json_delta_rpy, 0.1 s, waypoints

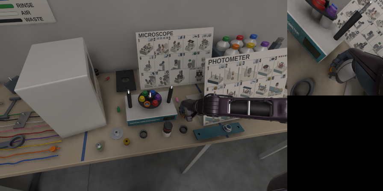R 448 -282 19, -1 0 -100, 99 12 -1, 13, tips 13 26 104, 20 50 105, 5 52 105, -9 35 47, -18 35 43. Base. Head -12 48. Camera 128 -19 563, 66 -14 -74, -21 -98 0

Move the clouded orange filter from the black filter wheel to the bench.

{"arm": {"position": {"x": -0.6, "y": 0.3, "z": -2.5}, "rotation": {"roll": 0.0, "pitch": 0.0, "yaw": 0.1}, "grip": 0.00, "thumb": {"thumb_x": -0.1, "thumb_y": 1.0, "thumb_z": 0.0}, "index": {"index_x": 0.0, "index_y": -0.2, "index_z": 0.9}, "middle": {"middle_x": 0.0, "middle_y": -1.2, "middle_z": -0.1}, "ring": {"ring_x": 0.8, "ring_y": -0.7, "ring_z": 0.6}, "little": {"little_x": 0.3, "little_y": 0.1, "little_z": 0.1}}, "base": {"forward": -0.2, "left": 0.0, "turn_left": 0.0}}
